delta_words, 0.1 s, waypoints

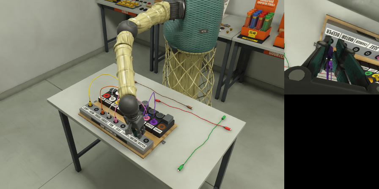R -23 872 842, 17 96 23, -79 0 61, 14. Base. Camera 1034, -1 60 80, 100 1 0

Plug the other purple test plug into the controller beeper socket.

R right 5 down 48 away 9 cw 1 close 14 B500500500
